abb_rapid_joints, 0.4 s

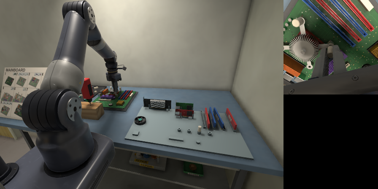R joints -11 52 69 0 59 40, 593 100 71, 0 0 -100, -49 -87 0, 11. Torso joints 539. Base. Camera -183 -334 424, 86 28 -42, 27 -96 -7
MoveAbsJ [-10.5,51.9,68.8,0.0,59.4,39.7], vmax, fine, tool0;
g_MoveTo 11.2;
Set_torso [539.3];
Set_base [0.0,0.0,0.0];

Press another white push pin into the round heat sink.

MoveAbsJ [-10.5,52.5,69.0,0.3,58.6,39.1], vmax, fine, tool0;
g_MoveTo 0.2;
Set_base [0.0,0.1,0.0];
